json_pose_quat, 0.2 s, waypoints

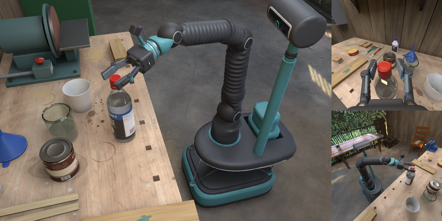R 608 275 1121, 84 49 -21, 51 -86 0, 52. Camera 609 935 1609, -16 -70 -69, -97 24 -1
{"arm": {"position": [0.608, 0.275, 1.121], "rotation": [0.163, -0.750, -0.206, -0.607], "gripper": 0.052}}

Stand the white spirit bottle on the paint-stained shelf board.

{"arm": {"position": [0.608, 0.278, 1.121], "rotation": [0.213, -0.730, -0.262, -0.594]}}
